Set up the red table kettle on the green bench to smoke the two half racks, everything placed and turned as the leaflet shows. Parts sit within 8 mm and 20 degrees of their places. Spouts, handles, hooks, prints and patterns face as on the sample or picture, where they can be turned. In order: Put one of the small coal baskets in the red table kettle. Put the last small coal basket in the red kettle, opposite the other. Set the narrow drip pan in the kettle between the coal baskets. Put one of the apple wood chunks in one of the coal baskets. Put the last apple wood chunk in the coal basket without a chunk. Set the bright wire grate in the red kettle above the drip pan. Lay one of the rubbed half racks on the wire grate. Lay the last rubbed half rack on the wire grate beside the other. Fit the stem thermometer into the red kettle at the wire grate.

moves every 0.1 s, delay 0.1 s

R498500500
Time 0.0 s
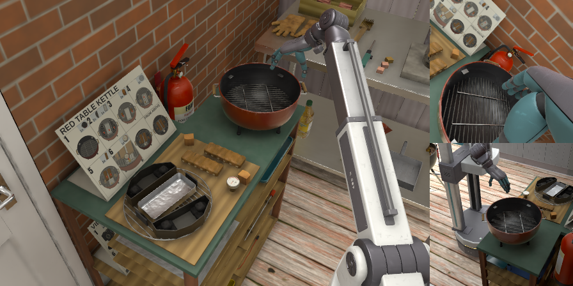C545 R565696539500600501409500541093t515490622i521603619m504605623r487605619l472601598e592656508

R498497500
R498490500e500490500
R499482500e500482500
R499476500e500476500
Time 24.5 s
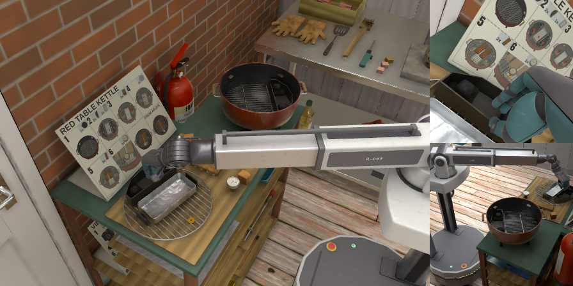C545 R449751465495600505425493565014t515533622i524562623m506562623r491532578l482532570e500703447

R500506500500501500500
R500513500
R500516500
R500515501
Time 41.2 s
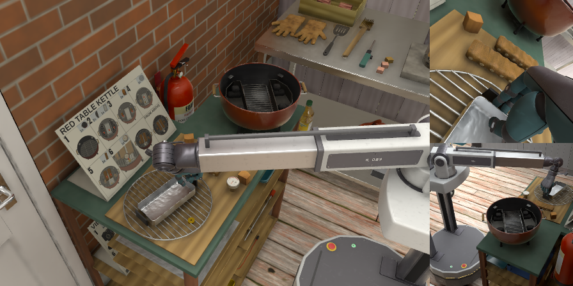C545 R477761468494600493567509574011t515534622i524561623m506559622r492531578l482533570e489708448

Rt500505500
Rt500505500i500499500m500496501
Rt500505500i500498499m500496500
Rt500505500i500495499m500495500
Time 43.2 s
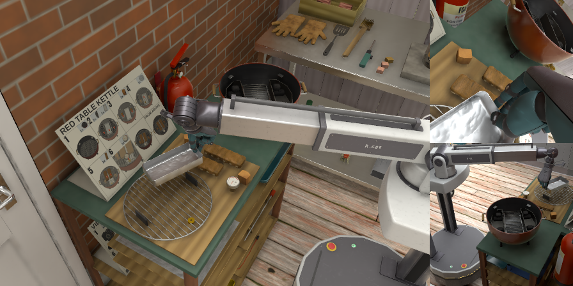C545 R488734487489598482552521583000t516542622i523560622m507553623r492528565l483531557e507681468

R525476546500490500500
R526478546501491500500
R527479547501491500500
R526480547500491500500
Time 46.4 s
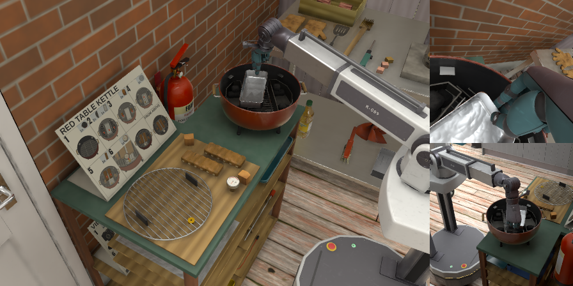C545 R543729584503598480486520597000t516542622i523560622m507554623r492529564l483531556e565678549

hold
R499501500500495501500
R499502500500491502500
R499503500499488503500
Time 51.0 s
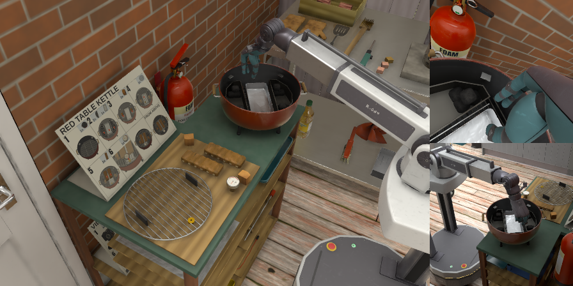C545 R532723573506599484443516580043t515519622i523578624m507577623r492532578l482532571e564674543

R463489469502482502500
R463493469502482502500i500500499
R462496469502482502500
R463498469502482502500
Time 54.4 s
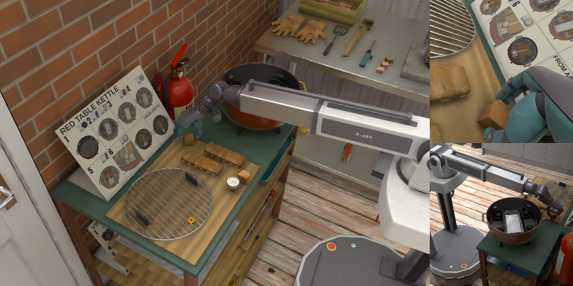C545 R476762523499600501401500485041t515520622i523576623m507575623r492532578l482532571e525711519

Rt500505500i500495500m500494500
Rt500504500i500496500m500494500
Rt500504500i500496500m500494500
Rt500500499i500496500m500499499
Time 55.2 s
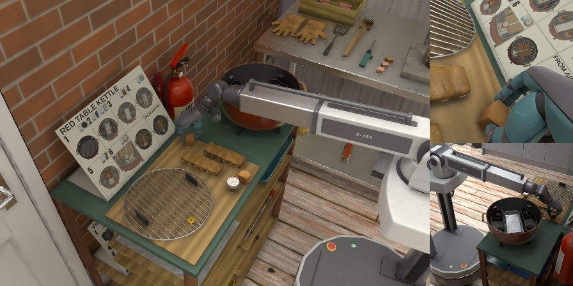C545 R476762523499600501401500485033t515523622i524572623m506570623r492531575l482532568e525711519

R500491501i499495500m500493498r500499496l502499496
R501481501500502499500r500499496l501499496
R502470502500507499500r500499496l501499496
R504464504500512500500r500499496l501500496
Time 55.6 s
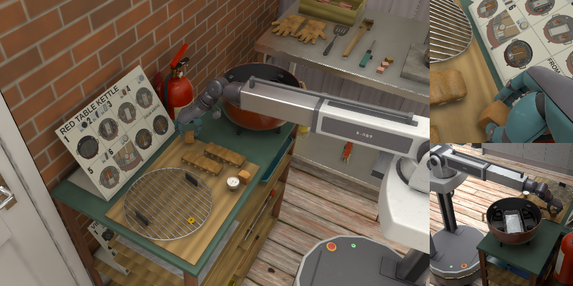C545 R477755523500600501401500489033t515524622i523572623m506570623r492530571l483530563e525704518

R506464505500516500500t500510498r500499496l501500497
R508466507500518500500r500499496l501500497
R510469508500519500500r500499496l500500498
R512471509500519500500i500495499r499500496l500501498
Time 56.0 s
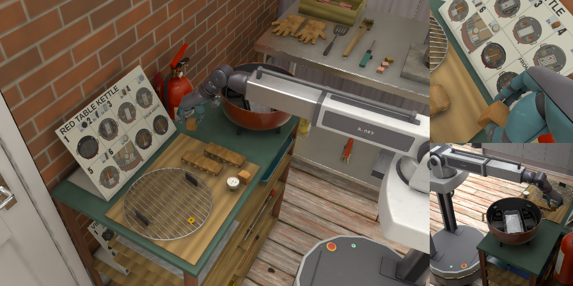C545 R481739527500600501402500518033t515523622i523571623m506570623r492529566l483530558e530692514

R514471511500519500500
R515473513500519500500
R517474514501519500500t500511497r500500498l501500500
R518477514501519500500
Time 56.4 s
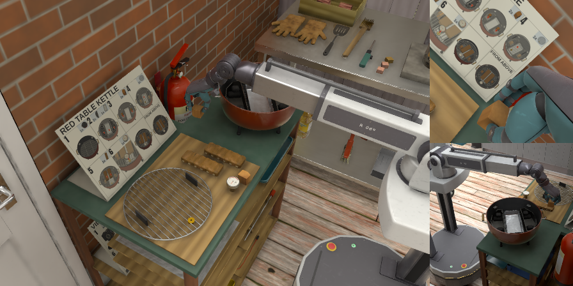C545 R487729531500600501409500542033t515523622i524571623m506570623r492529565l483531557e535682511

R519479515500519499500
R521480516500519499500
R522481517500519500500
R523483518500519500500
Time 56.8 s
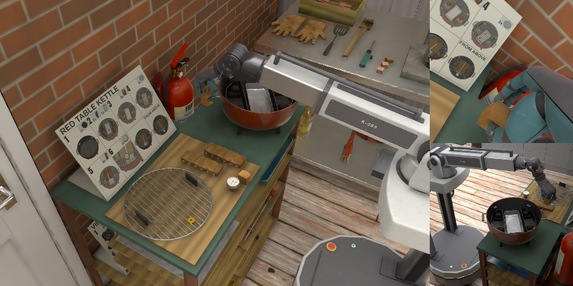C545 R495720538500600500425500566033t514523622i524571623m506570623r492529564l483531557e540674511

R524487519500519499500
R525490520501519499500
R526493521501519499500
R527497520500519499500
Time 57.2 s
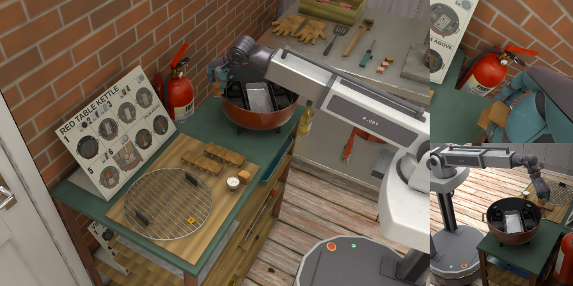C545 R506715546500600501446500584033t514523622i524571623m506570623r492529564l483531557e545670512

R526503520500519499500
R525508520500519500500
R523515518500519500500
R520521515500519499500
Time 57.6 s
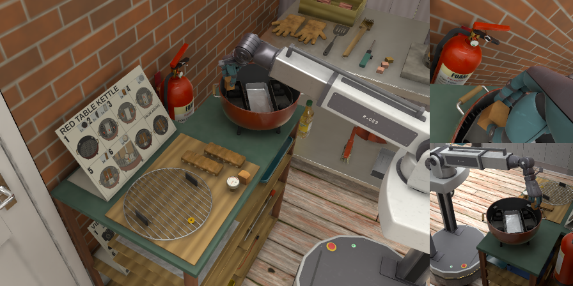C545 R516718554500600500472500596033t514523622i524571623m506570623r492529564l483531557e548673516

R515529512500518499500t502511497
R511533509500514499500
R506529505500508499500
R502522502
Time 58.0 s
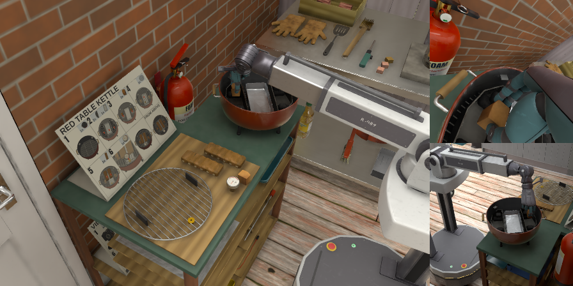C545 R522731558501600500492500600033t515523622i524571623m506570623r492529564l483531557e548683518

R500513501500501500500
hold
hold
hold
R500506499501500500500
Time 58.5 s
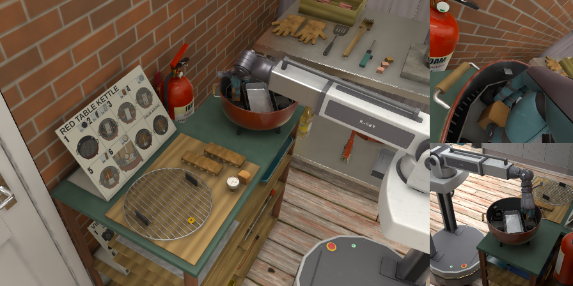C545 R522734558501600500493500600033t515523622i524571623m506570623r492529564l483531557e547686518

R501512498502500501500
R501514499
R500513500
R499512501t500511498
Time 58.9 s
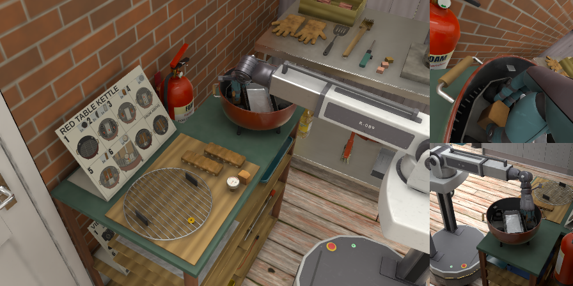C545 R522739558500600502493498600033t515523622i524571623m506570623r492529564l483531557e548691516

R499510501t500508499i499496500m500495499
R500505501t500503500i500499500m500498500r500500499
Rt501500500i500501500m500501500r500500499l500500499
R500500500t500500499r499500500l499500500
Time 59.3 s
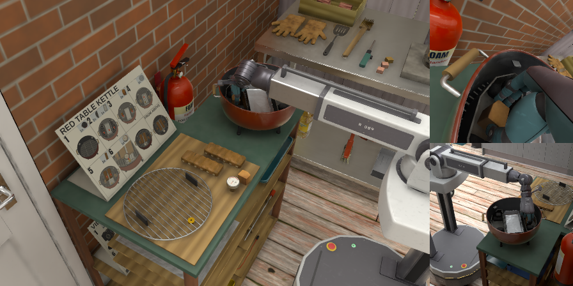C545 R522742558500600502493498600035t515522622i524572623m507571623r492529564l483531556e548693516

Rt500499500i500501500m500501500r499500500l500500501
Rt500499500i500501500m500501500r500500501l501500501
Rt500497500i500503500m500503500r501500500l501500500
hold
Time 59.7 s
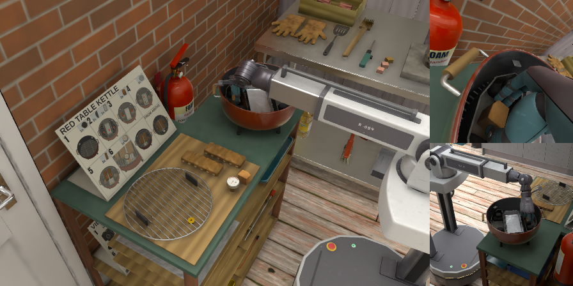C545 R522742558500600502493498600038t515520622i524574623m507573623r492529565l483531557e548693516

Rt500499500m500504500r500501506l500500506
Ri500501500r499501507l500500506
Rr499501504l500501509
Rr499501503l500501505
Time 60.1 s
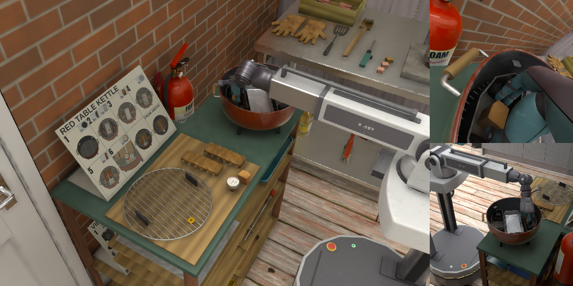C545 R522742558500600502493498600042t515519622i524576623m507577623r492530571l482531563e548693516

Rr500501503
Rr500501503l500501502
Rr500501503l500501502
R500499501r500501503l500501502
R500492501l500501502
R500483500t500499500i500501500r500500502l500500504
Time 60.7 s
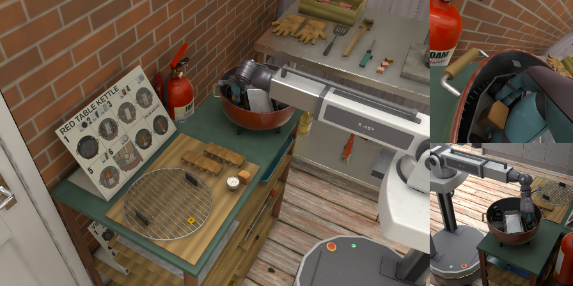C545 R522740558500600502493498600042t515519622i524576623m507577623r492532577l482532568e548692516

R500474498500496500500t500498500i500503500m500502500
R500469496500490499500l500500501
R500473494500486499500t500498500l500500501
R500481492500483500500
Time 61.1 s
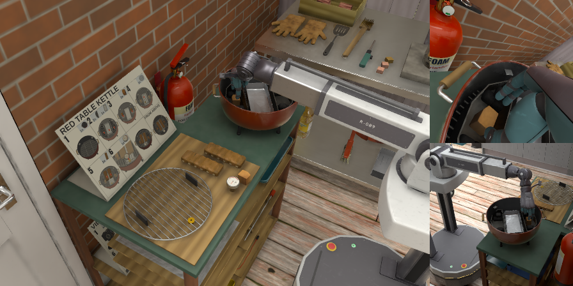C545 R522730556500600502484498599046t515517622i524578623m507578623r492531578l482532570e551682515

R500486491500482500500
R500488490499482500500
R500491489499482499500
R500492488500481499500
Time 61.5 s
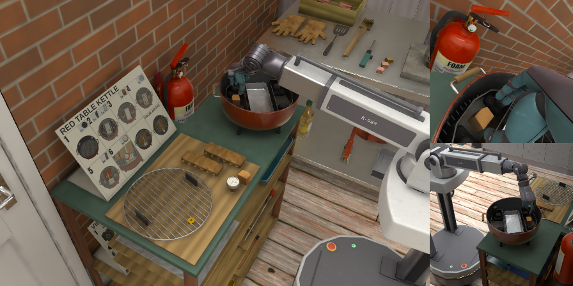C545 R522724552500600502458499591047t515517622i524579623m507579623r492531578l482532571e558678514

R500492488500481500500
R500493488500482500500
R500495488500482500500
R501495487500482500500
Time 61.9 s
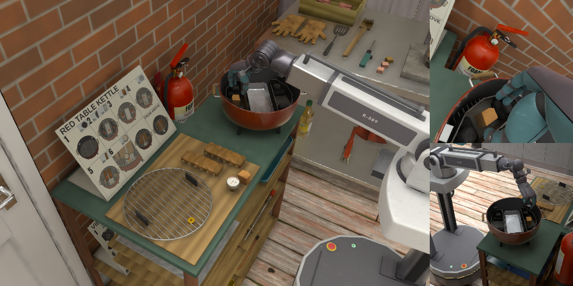C545 R522721547501600503435499576047t515517622i524579623m507579623r492531578l482532571e563675513

R501496488500485500500
R500497491500488500500
R499499495500493500500
hold
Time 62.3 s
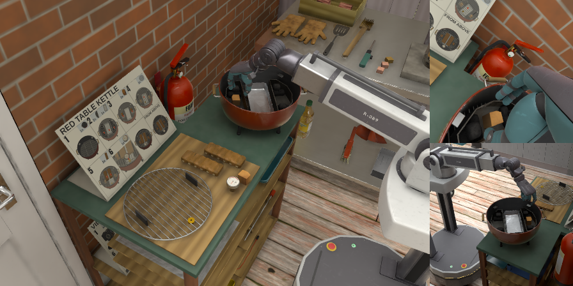C545 R523719542500600504421498561047t515517622i524579623m507579623r492531578l482532571e567674512

hold
R500500501
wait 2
R500499496500494500500
R500498491501488500500
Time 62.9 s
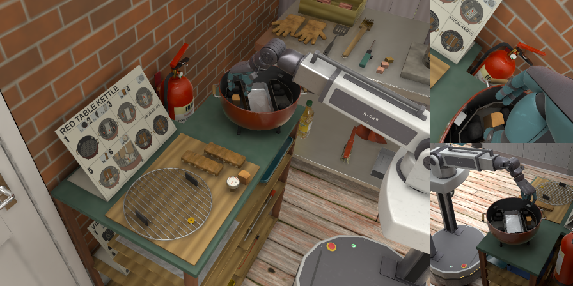C545 R523719542500600503420498560047t515517622i524579623m507579623r492531578l482532571e567674512

R500498487501483500500
R501499486501482500500
R501499485502481500500
R501499485502481501500
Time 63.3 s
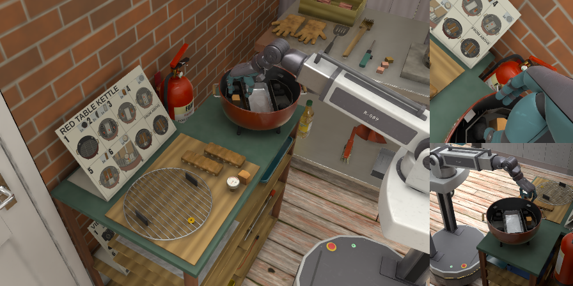C545 R523718536499600506408497539047t515517622i524579623m507579623r492531578l482532571e571674511

R500499485502481501500
R501500485503481501500
R501501485503481501500
R501501485503481501500
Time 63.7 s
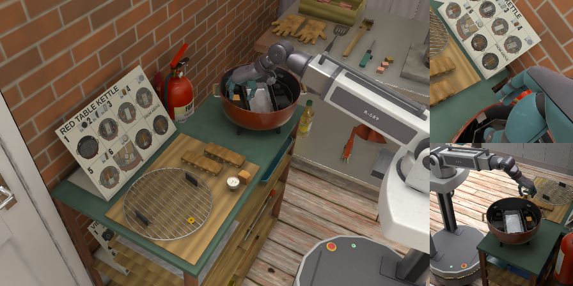C545 R524718529496599510401495511047t515517622i524579623m507579623r492531578l482532571e574675510

R500501485503481502500
R500502485504481502500
R501502485504482502500
R501503485504482502500
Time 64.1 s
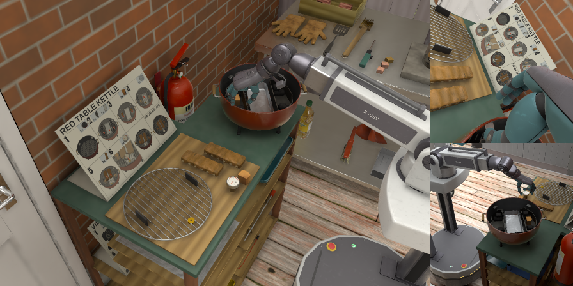C545 R524719522490598514402492482047t515517622i524579623m507579623r492531578l482532571e575676509

R501503485505481502500
R501503486505482502500
R501503485505482501500
R501504485506482501500
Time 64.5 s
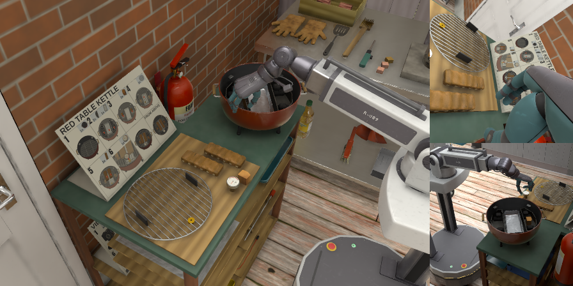C545 R525720516482597518410492456047t515517622i524579623m507579623r492531578l482532571e576677508

R501504486506481501500
R501504486505481501500
R501505486505482501500
R501506486506482501500
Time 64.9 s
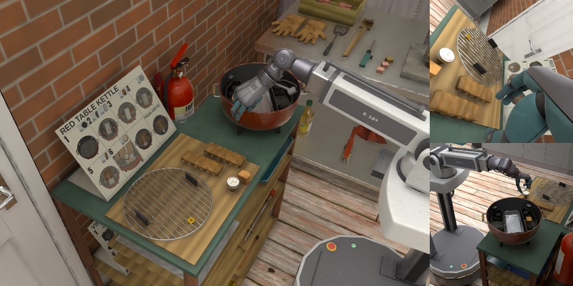C545 R525721509475595521426496433047t515517622i524579623m507579623r492531578l482532571e575679506

R500506486506482501500
R500506486506482501500
R501506486506482500500
R501506486506482500500
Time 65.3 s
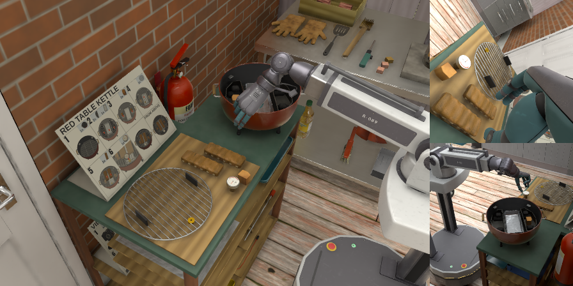C545 R526724503468592522447502415047t515517622i524579623m507579623r492531578l482532571e574680503

R501507487506482499500
R501507487506482498500
R500507487506482498500
R500508487505482498500
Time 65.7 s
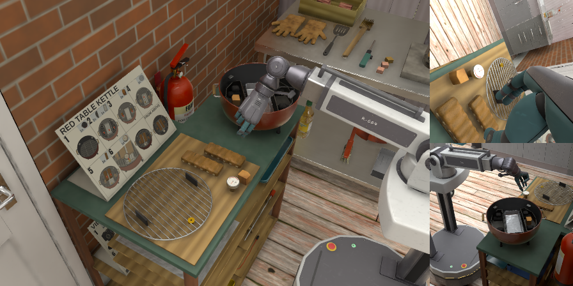C545 R526727497463590522471511405047t515517622i524579623m507579623r492531578l482532571e570681500

R500509488505482497500
R500509488505482497500
R500509488505481497500
R501509489504482496500
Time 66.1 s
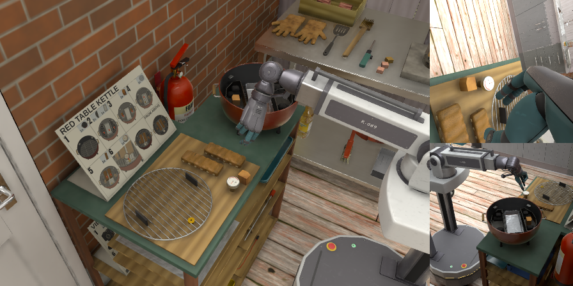C545 R526730491460590519498520402047t515517622i524579623m507579623r492531578l482532571e564682497

R500510489504481496500
R500510490504481496500
R500510489504482496500
R500511490503482496500
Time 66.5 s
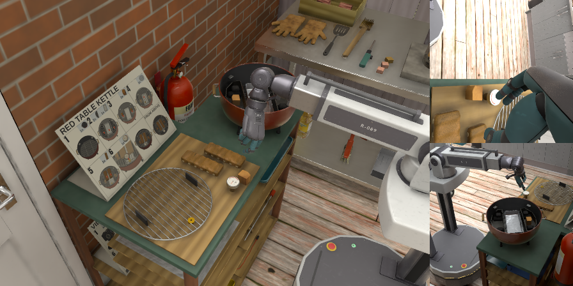C545 R527735486460591514526526407047t515517622i524579623m507579623r492531578l482532571e557684493

R500512491503482496500
R500512492503482495500
R500512493503482495500
R499512493502481495500
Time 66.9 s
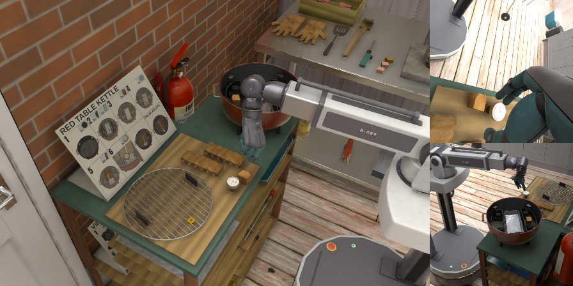C545 R527740481463593508552528419047t515517622i524579623m507579623r492531578l482532571e550687488

R499513493501482494500
R499515494500483492500
R499519495499485490500
R498523495498487489500
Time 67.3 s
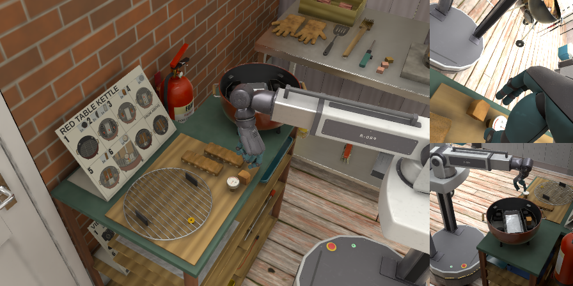C545 R527746478471596501574523436047t515517622i524579623m507579623r492531578l482532571e541693484

R498522497498492491500
R499519499499497494500
R500511500
hold
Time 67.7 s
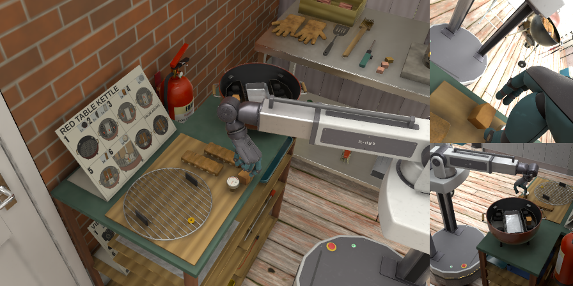C545 R527755476482598497582513444047t515517622i524579623m507579623r492531578l482532571e535701483

hold
hold
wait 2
R500499502
hold
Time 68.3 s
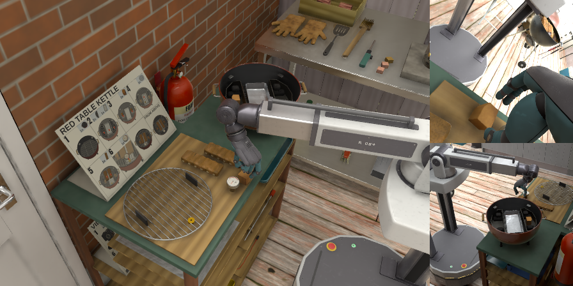C545 R527755476482598497581513443047t515517622i524579623m507579623r492531578l482532571e535701483

hold
hold
R500506501
R500511501500499500500
R500513501
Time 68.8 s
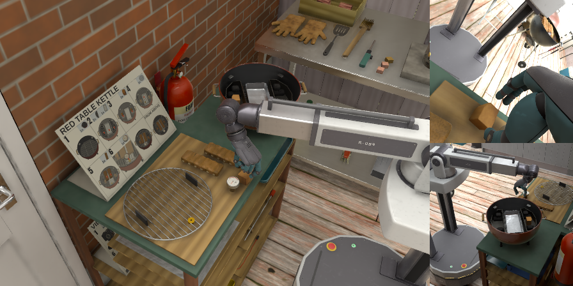C545 R527757476482598497582513444047t515517622i524579623m507579623r492531578l482532571e535703483

R500514501
R500512501
R499510501
hold
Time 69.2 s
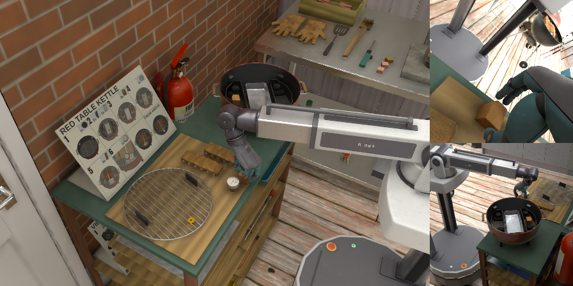C545 R527762476482598497582513444047t515517622i524579623m507579623r492531578l482532571e535707483

R500502501
Rt500502500i500498500m500497499
Rt500505500i500495500m500494499
Rt500505500i500495500
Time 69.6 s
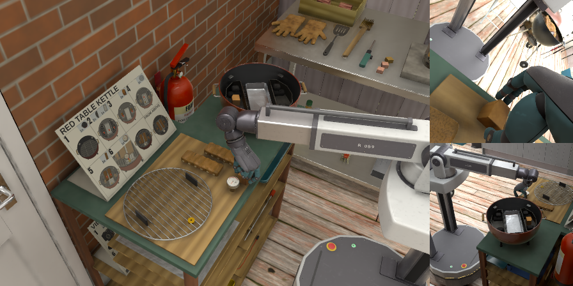C545 R527763476482598497582513444043t515519622i524576623m507576623r492531578l482532571e535708483

Rt500504500i500494500m500495500
Rt500504500i500494500m500496500
Ri500494500m500496500
Rt500499500i500499500m500495500
